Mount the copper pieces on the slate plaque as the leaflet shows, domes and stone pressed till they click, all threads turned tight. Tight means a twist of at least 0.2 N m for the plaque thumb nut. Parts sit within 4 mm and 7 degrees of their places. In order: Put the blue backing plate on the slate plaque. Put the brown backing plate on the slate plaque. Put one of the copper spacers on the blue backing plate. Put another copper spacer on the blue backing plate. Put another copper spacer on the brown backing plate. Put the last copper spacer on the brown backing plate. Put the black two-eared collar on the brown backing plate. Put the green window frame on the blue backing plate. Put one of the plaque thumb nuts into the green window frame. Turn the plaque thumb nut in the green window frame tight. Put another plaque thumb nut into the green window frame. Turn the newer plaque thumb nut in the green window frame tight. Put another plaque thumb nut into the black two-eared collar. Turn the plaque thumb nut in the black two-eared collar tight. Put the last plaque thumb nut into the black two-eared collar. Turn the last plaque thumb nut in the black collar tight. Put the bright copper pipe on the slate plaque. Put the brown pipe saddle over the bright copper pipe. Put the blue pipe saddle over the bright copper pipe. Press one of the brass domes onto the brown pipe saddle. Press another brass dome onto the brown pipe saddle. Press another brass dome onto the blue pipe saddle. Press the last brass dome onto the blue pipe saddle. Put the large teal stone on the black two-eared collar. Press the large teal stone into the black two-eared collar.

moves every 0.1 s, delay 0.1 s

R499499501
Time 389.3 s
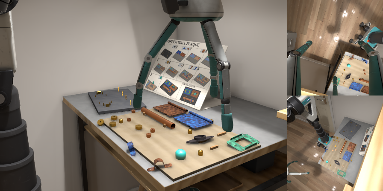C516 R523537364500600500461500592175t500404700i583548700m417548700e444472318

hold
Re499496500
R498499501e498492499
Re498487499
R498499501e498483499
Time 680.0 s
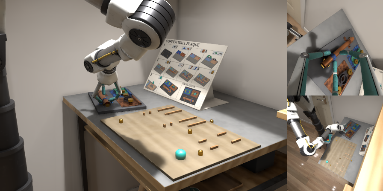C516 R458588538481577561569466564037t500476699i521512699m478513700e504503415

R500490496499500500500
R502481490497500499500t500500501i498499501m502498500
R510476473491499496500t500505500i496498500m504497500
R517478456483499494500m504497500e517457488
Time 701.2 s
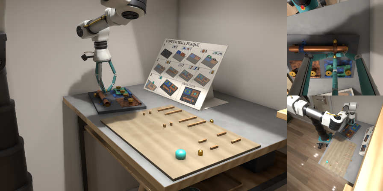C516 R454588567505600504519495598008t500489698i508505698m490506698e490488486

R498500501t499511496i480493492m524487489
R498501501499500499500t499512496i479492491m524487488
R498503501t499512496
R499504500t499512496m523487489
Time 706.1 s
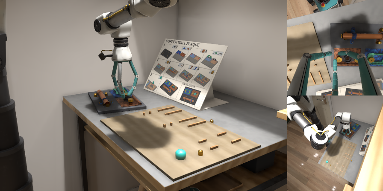C516 R482581523504600503517497599025t500481699i516509699m484509700e513479441

R540498431499499501500e501484425
R541499431e496483426
R541499431
R541499431
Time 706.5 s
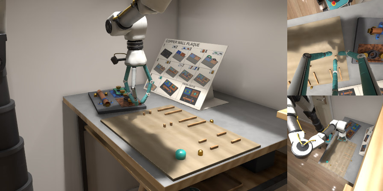C516 R497581500503600502516497599025t500481699i516509699m484509700e514474416

R541499431499499501500
R541499431
R541498431
R541498430
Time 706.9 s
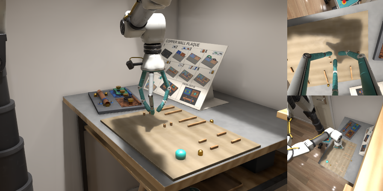C516 R511581476502600502515498599025t500481699i516509699m484509700e509469392

R541498430499500500500
R541499431499499500500
R542499431499499501500
R540501433
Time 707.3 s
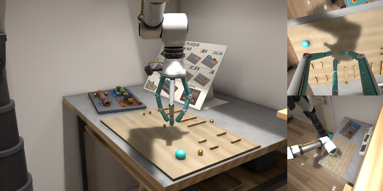C516 R526581453501600501515499599025t500481699i516509699m484509700e501464375

R537503438
R529507449
R520511466
R510511481
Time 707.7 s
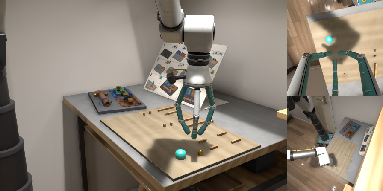C516 R540583430500600501514499599025t500481699i516509699m484509700e494461366

R504507492
hold
hold
hold
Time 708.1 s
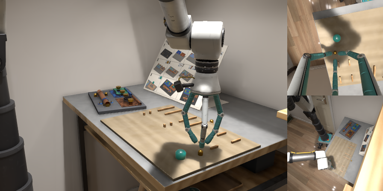C516 R543585426500600500514500599025t500481699i516509699m484509700e494461366

hold
hold
hold
R498498501
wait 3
R498505500499500500500
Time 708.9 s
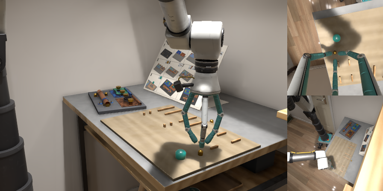C516 R543585427500600500514500599025t500481699i516509699m484509700e494461366

R498511500
R497516500
R498516500
R498512499
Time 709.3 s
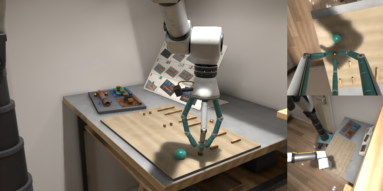C516 R542589427500600500514500599025t500481699i516509699m484509700e496462368

R499508500t500502500i498499500m503498500
R498505500t500507500i493496500m505497500
R498503500t500510500i496498500
Rt500504500i496498500m505497500
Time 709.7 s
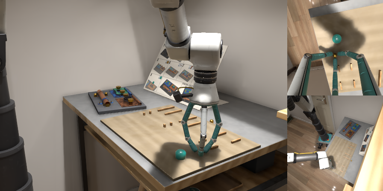C516 R542593427500600500514500599014t500488699i511507699m488507700e497464369

Ri499500500m501499500
Rt500504498i492495497m509495496
Rt500510496i486491494m514492494
Rt500508497i489493495m511494495
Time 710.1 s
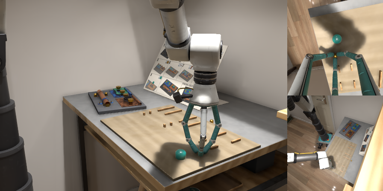C516 R542593427500600500514500599010t500489698i510506699m490505699e497464369

Rt500509497i487493495m512494495
Rt500509497i486493495m513493495
hold
R498493500500499500500
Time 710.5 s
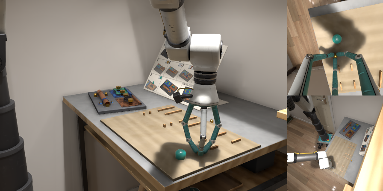C516 R542593427500600500514500599009t500490698i510506699m490505699e497464369

R498482501i485492494
R491472509500497500500
R480466522500493500500t500510497m514493495
R468469538500490500500i484491493m515493494
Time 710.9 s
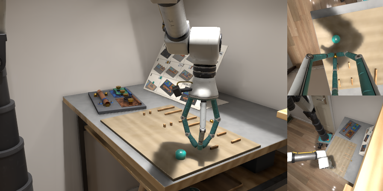C516 R541587428500600500512500599009t500490698i510506699m490505699e496462368

R458478550500487500500
R453487557500485500500
R450494560500484500500e519507526
R449497561500484500500e522508532
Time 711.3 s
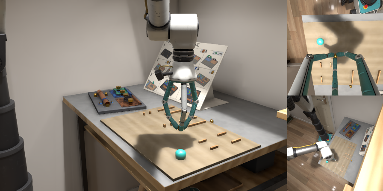C516 R527581445500600500496500600009t500490698i510506699m490505699e497463369

R449498561500484500500e524509539
R448498561500483501500
R449498560500483501500
R449499560501484501500
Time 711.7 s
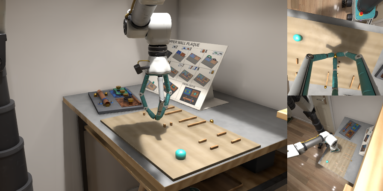C516 R510580465500600499477501597009t500490698i510506699m490505699e505466382

R449499560501484500500e520513556
R448499561501484500500
R448499561500484500500
R448499561500484500500
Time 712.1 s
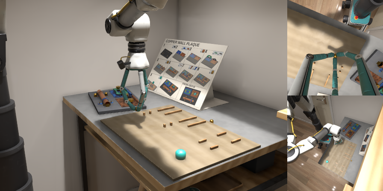C516 R491580488500600500457500590009t500490698i510506699m490505699e513472408

R449499560500484500500t500510496m516494494
R449499560501484500500e501512573
R448499560501484500500
R449499561501484500500
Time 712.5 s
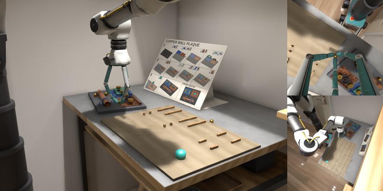C516 R476581506500600500442500582008t500491698i510506699m491506699e514476427

R449500561501483500500
R451503558500485500500
R454508553500487500500e478511564
R464513541501491500500e480511548
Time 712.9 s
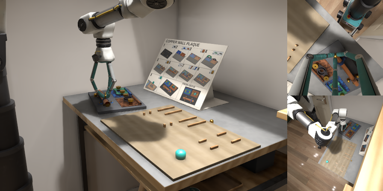C516 R457582529500600499427501568008t500491698i510506699m491506699e508481459

R477518526
R489516512
R496510503
hold
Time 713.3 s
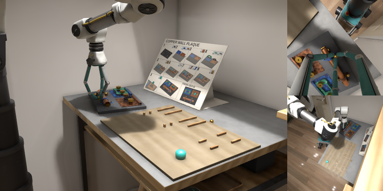C516 R452587536500600500424500565008t500491698i510506699m491506699e504484466

hold
R498499500500500500500
R498499500
hold
R500499500499500500500
hold
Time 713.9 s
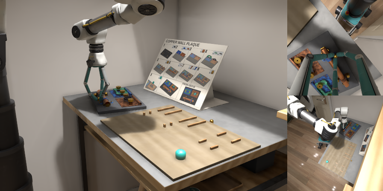C516 R451588535500600500424500565008t500491698i510506699m491506699e504485466

R500501500
R499503500t500509497i483491493
R499505500
R499505500
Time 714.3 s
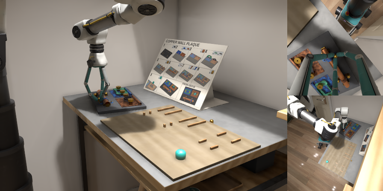C516 R452588535500600499424500565008t500491698i510506699m491506699e503485467

R499505500
R499505500
R498506500
R498507500
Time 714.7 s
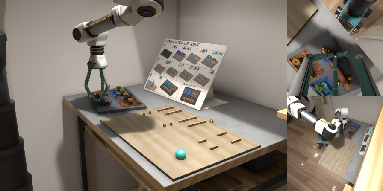C516 R452590535500600499424500565008t500491698i510506699m491506699e503486467

R498508500
R498508500i482491492m517493493
R498508499t500512496i480490491m518492493
Rt500513495i479490491m518492493
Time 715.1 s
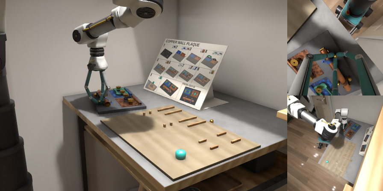C516 R452592536500600500424500565008t500490698i510505698m492505698e502487467

R499502499t500514495
R499498499
R499495499
R498494499
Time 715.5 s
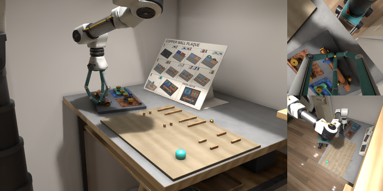C516 R452592536500600500424500565008t500490698i509506698m491505698e503487467

hold
hold
hold
R498496500t500506498i489494496m510495497
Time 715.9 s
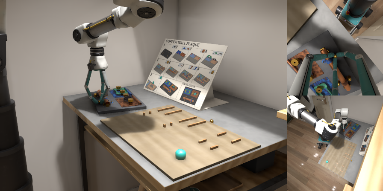C516 R452591535500600499424500565008t500490698i509506699m491505699e503487467

R498497500t500501500i499500500m501500500
Rt500499500i501500500m499500500
Rt500499500i501501500m499501500
R498497500t500499499i501501499m499501499
R499496500
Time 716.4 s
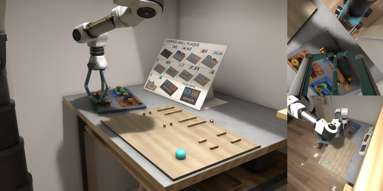C516 R452591536500600500424500565013t500488699i511507699m489506699e503487467

R499493500
R499491499
Rt500499501m499501501
Rt500498501i501500501m498501501
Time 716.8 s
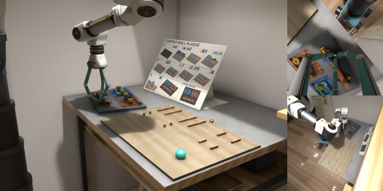C516 R452589536500600500424500565014t500488698i512508699m489507699e503486467

Rt500497502i502500501
Rt500498501
hold
hold
Rt500499500
hold
R499499500
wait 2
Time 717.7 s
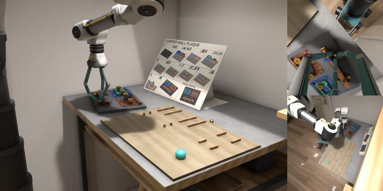C516 R452588535500600499424500565018t500484700i513508699m487508699e503486466

R503490498
R510481496500501500500t500503500i498499500m502499500
R527478489500505500500t500505500i496498500m504498500
R543481481500509500500t500505500e519481464
R559488475500513500500t500505500i496498500m504497500e520481454
